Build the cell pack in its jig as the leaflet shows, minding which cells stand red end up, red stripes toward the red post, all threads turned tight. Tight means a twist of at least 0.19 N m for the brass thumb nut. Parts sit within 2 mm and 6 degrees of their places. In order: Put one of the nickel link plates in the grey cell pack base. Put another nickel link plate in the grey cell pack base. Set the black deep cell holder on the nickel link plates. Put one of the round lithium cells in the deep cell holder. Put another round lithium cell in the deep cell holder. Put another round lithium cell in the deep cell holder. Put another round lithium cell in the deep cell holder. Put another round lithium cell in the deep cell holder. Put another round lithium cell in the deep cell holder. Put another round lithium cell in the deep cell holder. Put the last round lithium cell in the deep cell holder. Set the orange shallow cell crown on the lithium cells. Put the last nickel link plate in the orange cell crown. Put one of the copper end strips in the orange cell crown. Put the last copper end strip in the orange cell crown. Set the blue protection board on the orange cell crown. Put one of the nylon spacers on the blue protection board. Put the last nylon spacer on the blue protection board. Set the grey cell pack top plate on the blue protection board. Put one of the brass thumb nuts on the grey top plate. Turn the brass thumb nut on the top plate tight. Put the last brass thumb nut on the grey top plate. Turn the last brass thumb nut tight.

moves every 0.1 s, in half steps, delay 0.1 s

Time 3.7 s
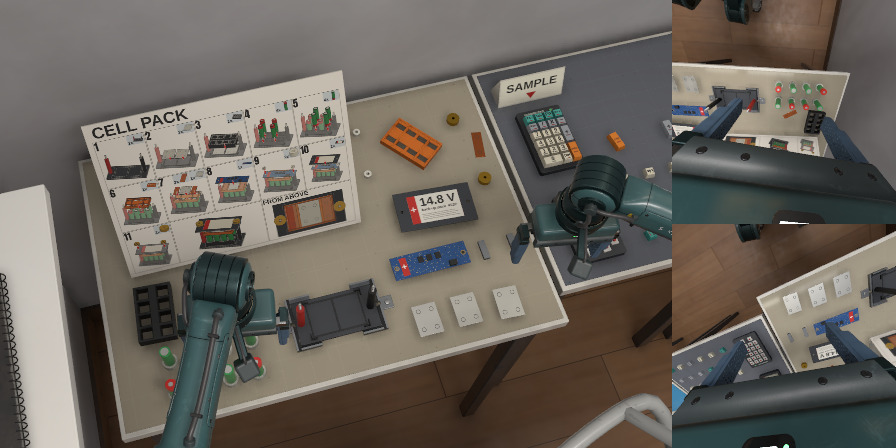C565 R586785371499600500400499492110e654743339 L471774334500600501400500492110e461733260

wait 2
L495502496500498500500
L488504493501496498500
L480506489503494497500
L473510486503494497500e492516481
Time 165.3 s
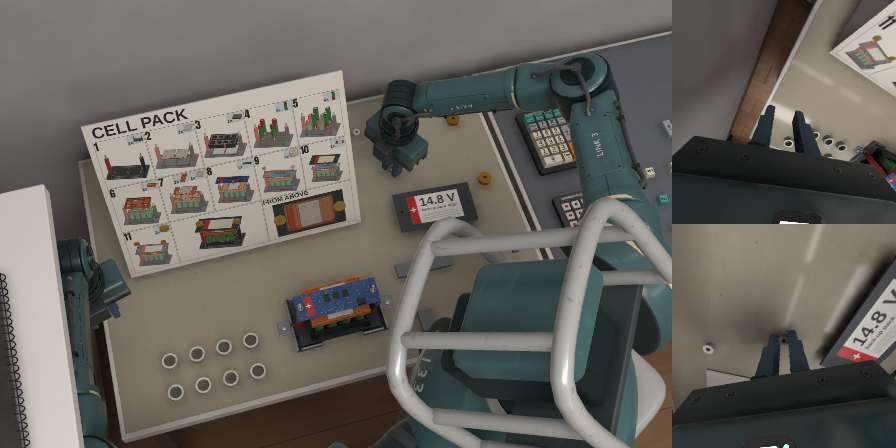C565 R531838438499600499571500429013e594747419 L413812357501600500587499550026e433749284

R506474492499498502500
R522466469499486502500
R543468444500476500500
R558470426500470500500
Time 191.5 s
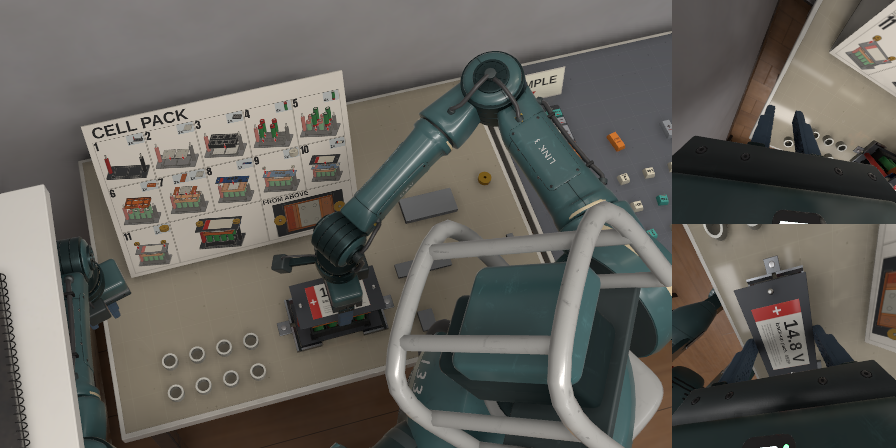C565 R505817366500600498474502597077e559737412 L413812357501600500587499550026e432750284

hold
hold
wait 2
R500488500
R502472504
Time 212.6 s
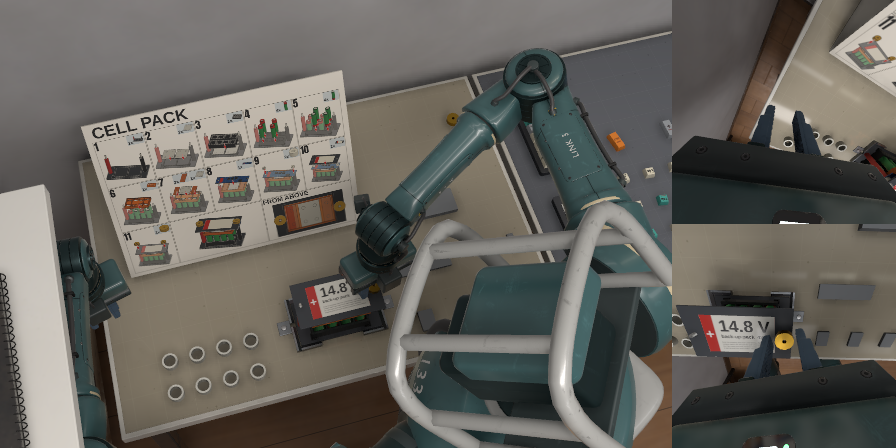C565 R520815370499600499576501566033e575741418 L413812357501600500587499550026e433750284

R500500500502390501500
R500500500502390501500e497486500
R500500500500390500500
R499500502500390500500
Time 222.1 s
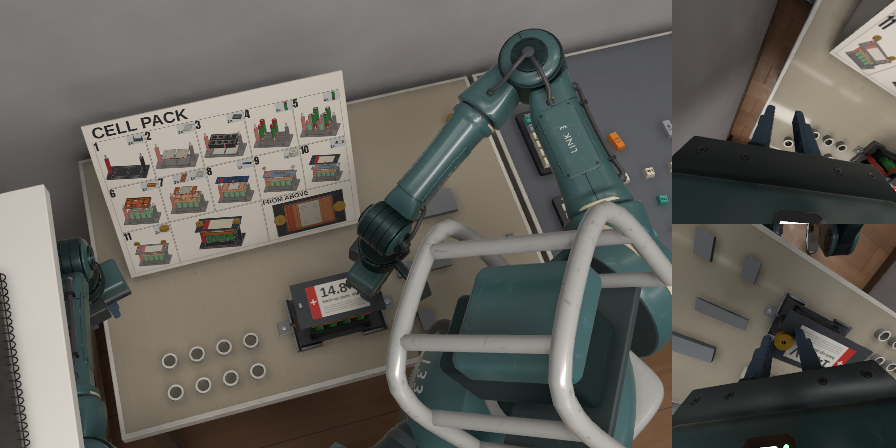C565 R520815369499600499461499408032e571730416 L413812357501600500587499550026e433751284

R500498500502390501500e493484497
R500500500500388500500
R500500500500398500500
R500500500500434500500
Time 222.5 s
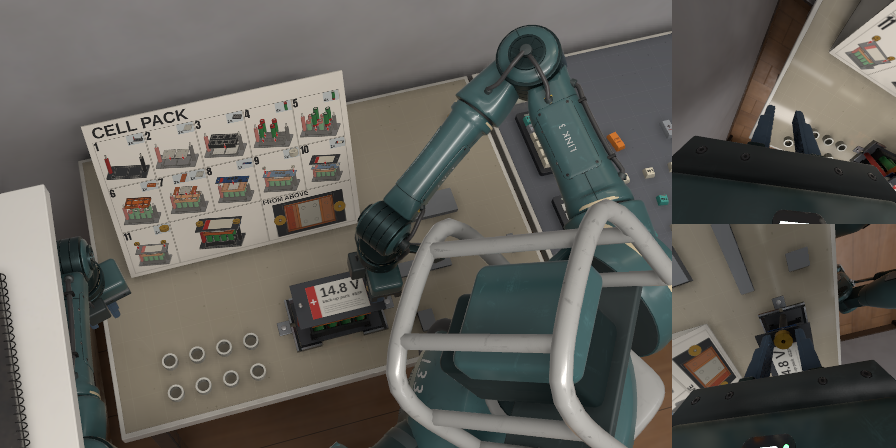C565 R520815369499600499539499408032e570727416 L413812357501600500587499550026e433750284

hold
hold
R500500500500500500468
hold
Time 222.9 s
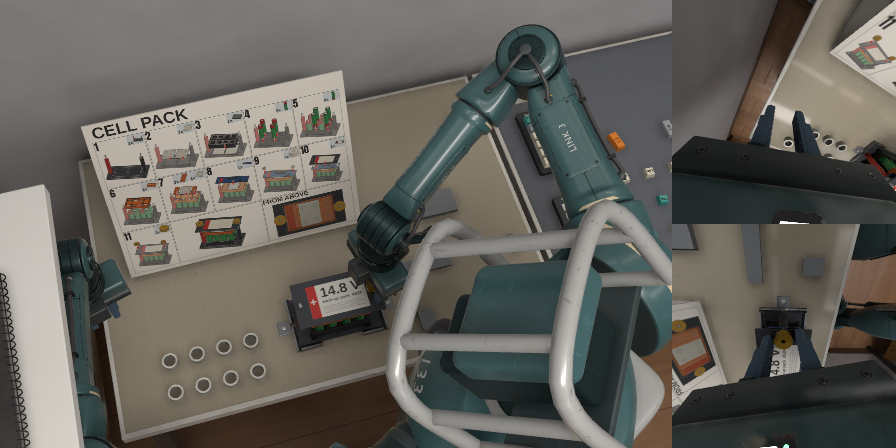C565 R520815369499600499549499413032e570727416 L413812357501600500587499550026e433750284

hold
hold
hold
hold
R500502500500508500500
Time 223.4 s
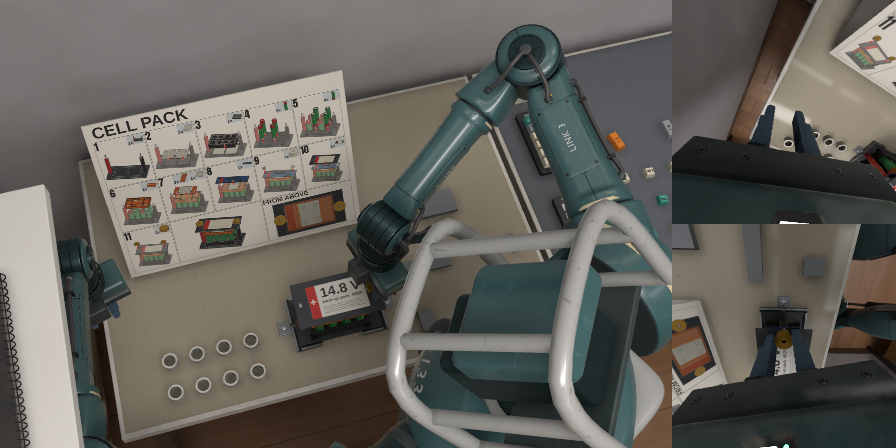C565 R520815370499600499549499413023e570727416 L413812357501600500587499550026e433750284

R500502500500546500500
R500502500500588500500e500504500
R501502498498606499500
R501502498498610499500
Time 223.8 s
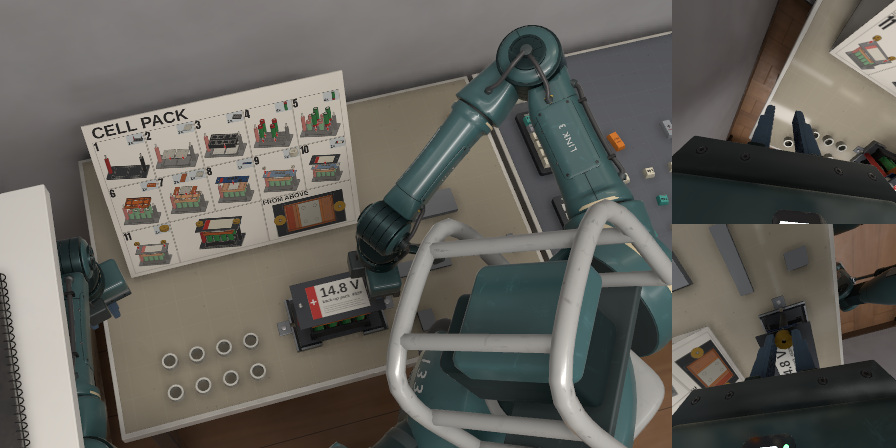C565 R520815370499600499498499400023e570728416 L413812357501600500587499550026e433750284

R501502498498612499500
R501502498498612499500
R501502498497612500500e504510501
R500502497497610500500
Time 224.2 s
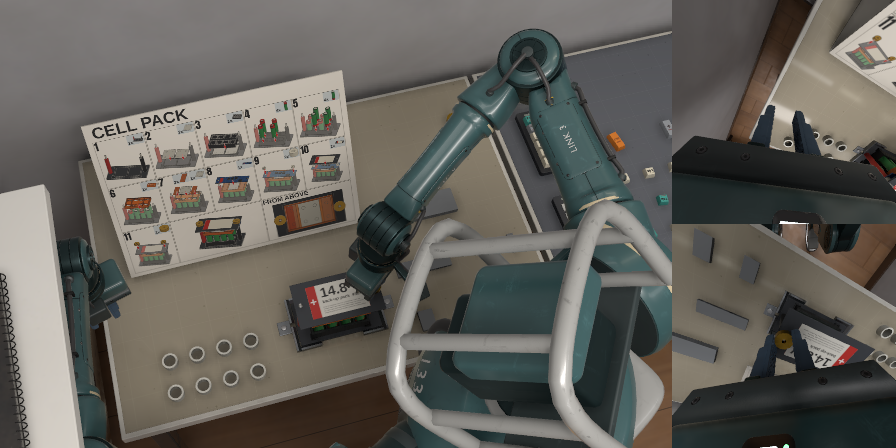C565 R520815370498600500425499434023e571730417 L413812357501600500587499550026e433750284

R500502497497612500500
R500502497497612500500
R500502497497610500500e506514502
R500502497497612500500
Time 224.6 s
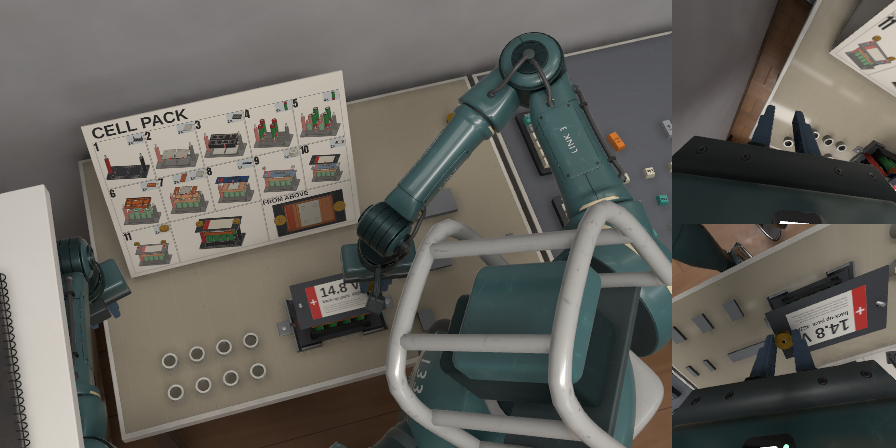C565 R520815370499600500401499510023e572733417 L413812357501600501587499550026e432751284

R500502497497610500500
R500502497497610500500e503510503
R500502497497610500500
R500502497497610500500
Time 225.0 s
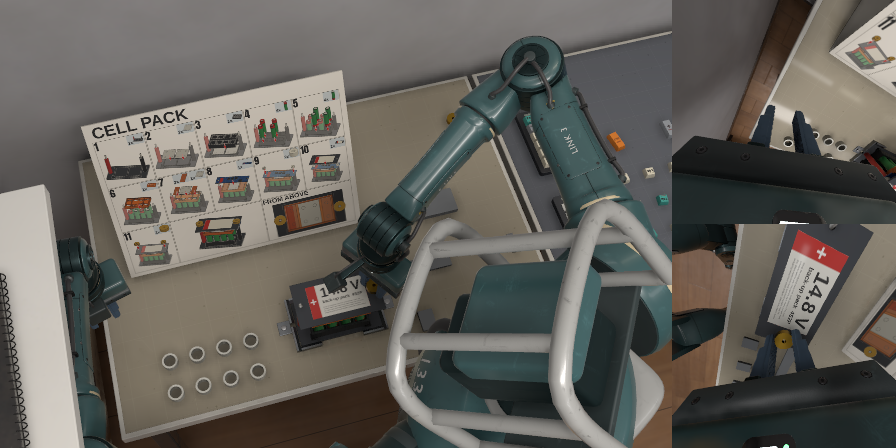C565 R520815370499600500440499580023e573735418 L413812357501600501587499550026e433749284

R498502499497610500500e504516501
R498502499497610500500
R498502499498610499500
R498502499498610499500
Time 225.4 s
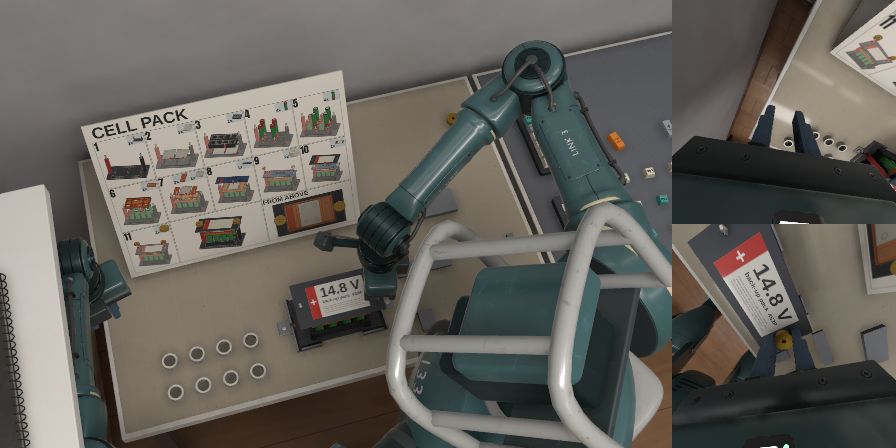C565 R520815370499600500517500599023e574739418 L413812357501600501587499550026e433750284

R498502499499610502500e503512500
R498502499499612502500
R498502499497612500500
R498502499497610500500
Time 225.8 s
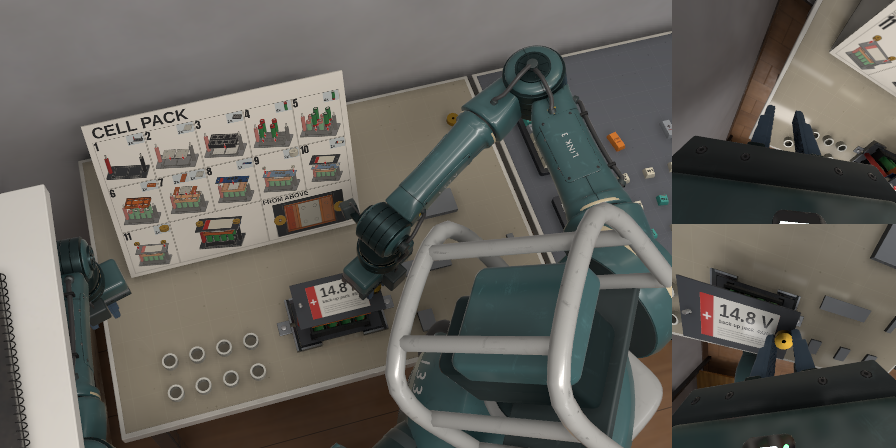C565 R520815370499600500584501554023e575742418 L413812357501600501587499550026e432751284

R500502500497610500500e504512498
R500502500498610499500
R501502498498610499500
R501502498498604499500
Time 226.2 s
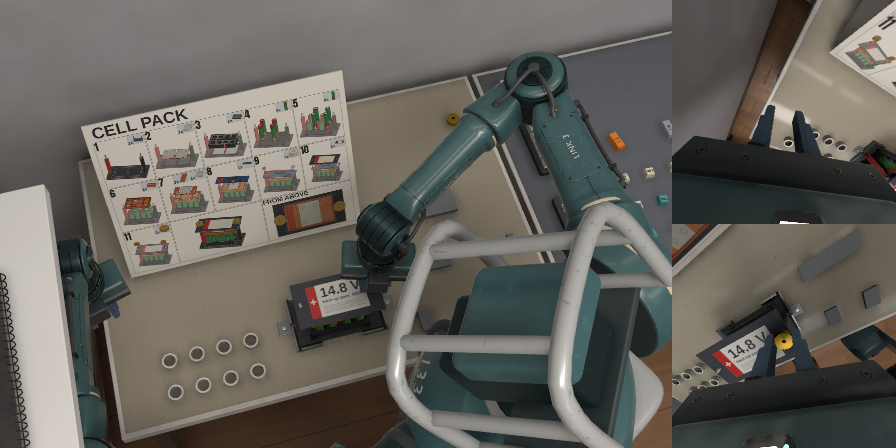C565 R520815370499600499597501476023e576745418 L413812357501600501587499550026e433750284

R501502498498566499500
R501502498500524500500
hold
hold
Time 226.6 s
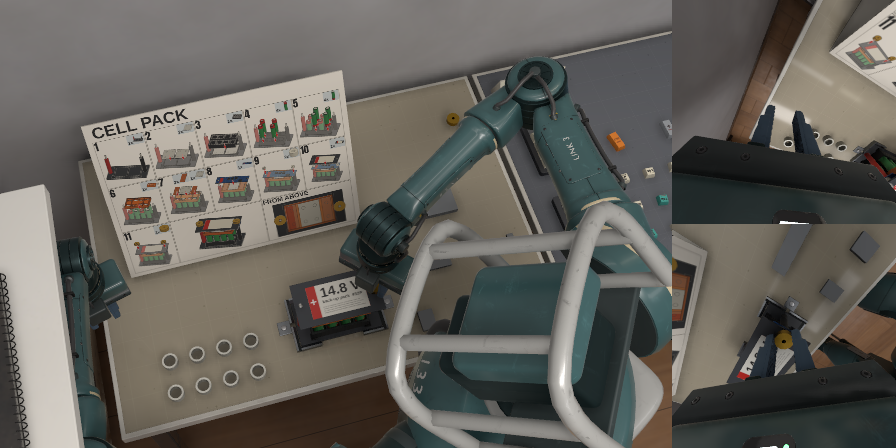C565 R520815370499600499586501449023e577747418 L413812357501600500587499550026e433750284

R501502498498500499510
hold
hold
hold
R499498502502492501500
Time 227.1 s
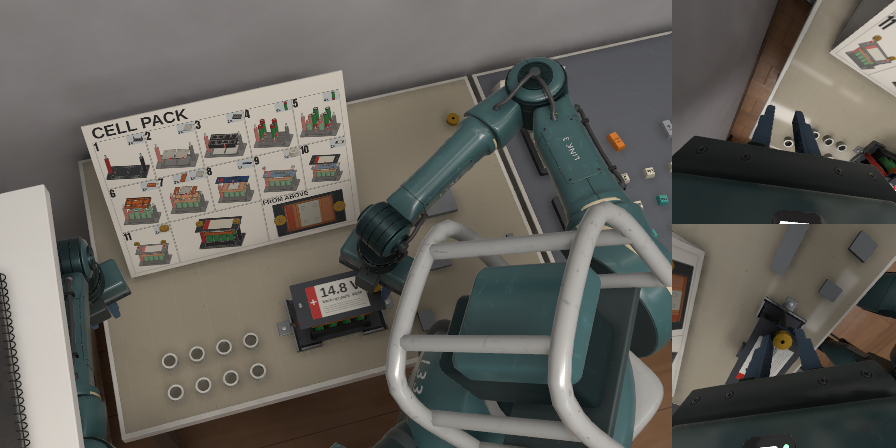C565 R520816369500600499586500448033e577747418 L413812357501600500587499550026e433750284

R499498502502454501500
R500500500500412500500e494482501
R500500500500394500500
R500500500500390500500
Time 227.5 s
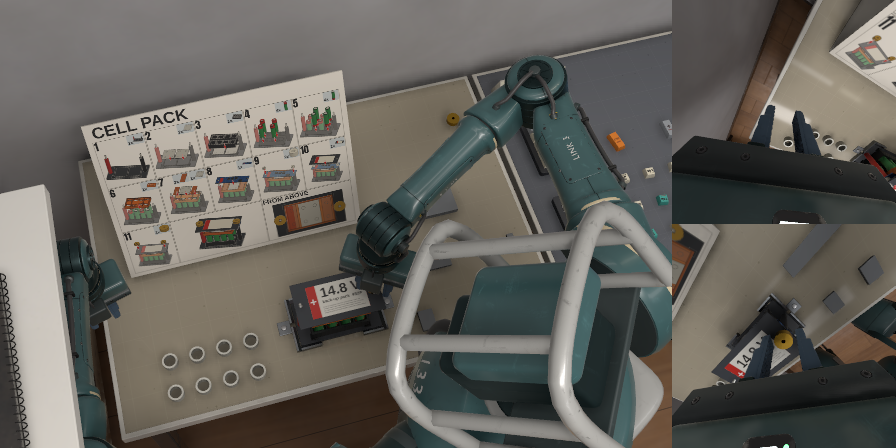C565 R520815369500600499599500489033e576744418 L413812357501600501587499550026e433750284

R500500500500388500500
R500500500502388501500e494482501
R500500500502390501500
R500500500500390500500
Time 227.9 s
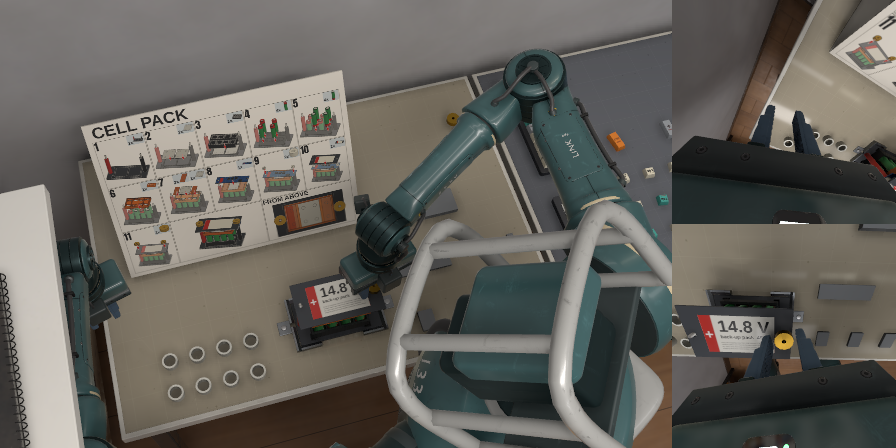C565 R520815369499600500575501566033e575741418 L413812357501600500587499550026e433750284

R499500502500390500500e497484500
R500500500500390500500
R500500500502388501500
R500500500502388501500
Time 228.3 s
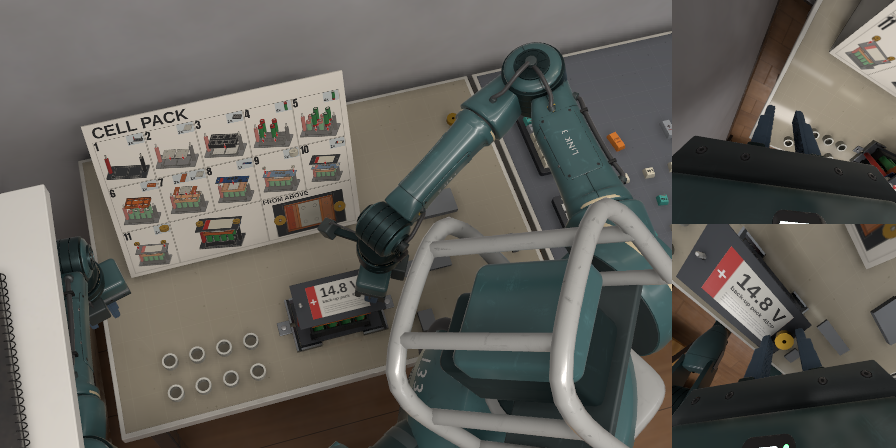C565 R520815369499600500503500600033e574738418 L413812357501600500587499550026e433750284

R500500500500390500500e494482501
R500500500500390500500
R500500500502390501500
R500500500500388500500
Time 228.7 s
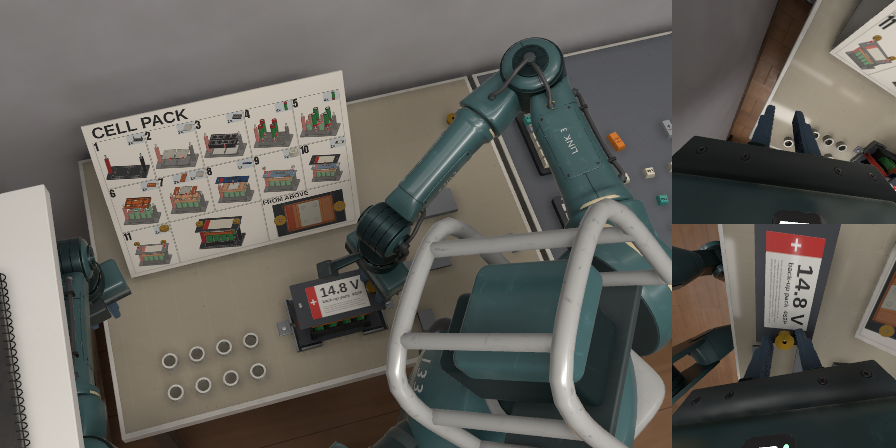C565 R520815370499600500429499570033e573735417 L413812357501600500587499550026e433750284

R500500500500390500500
R500500500500390500500e493480497
R500500500502390501500
R500498500502392501500
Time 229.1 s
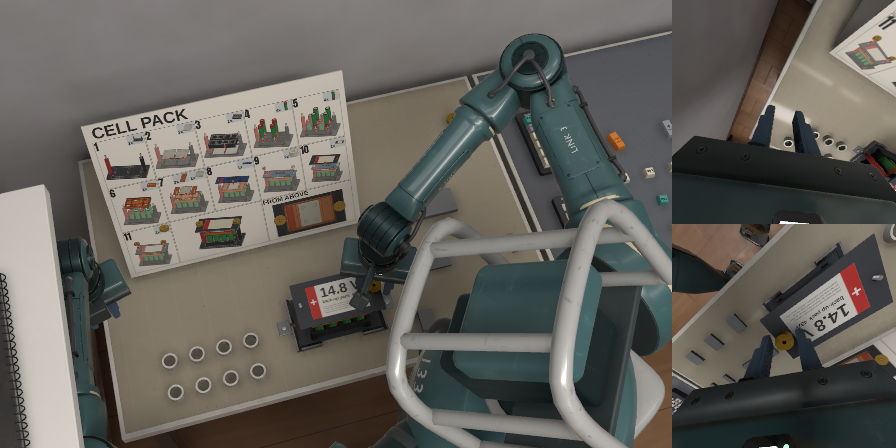C565 R520816369499600499400499495033e572732417 L413812357501600501587499550026e433750284

R500498500500390500500
R500500500500388500500
R500500500500390500500
R500500500502390501500e491484495
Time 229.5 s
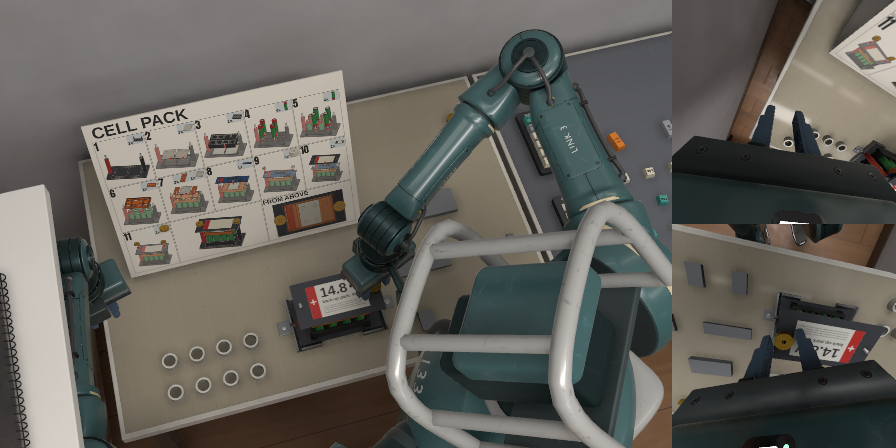C565 R520815369498600499435498424033e571730417 L413812357501600501587499550026e433750284

R500500500502390501500
R500500500502388501500
R500502500500388500500
R500500500500398500500
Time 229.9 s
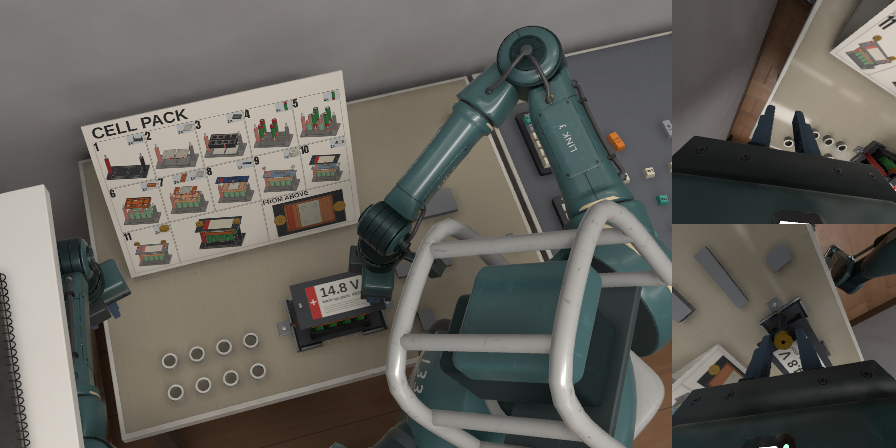C565 R520815369499600499512499401033e570728416 L413812357501600500587499550026e433750284

R500500500502436501500
R500500500502476501500
hold
R500500500501500498468
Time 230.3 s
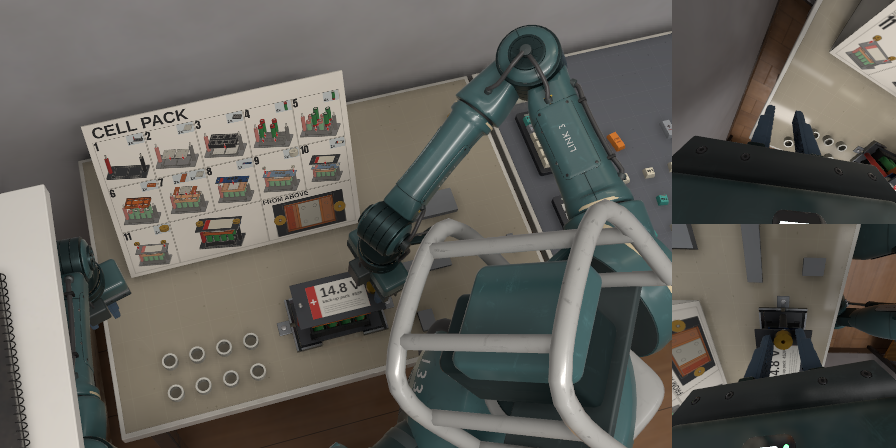C565 R520815369498600499549500413033e570727416 L413812357501600500587499550026e433750284

hold
hold
hold
hold
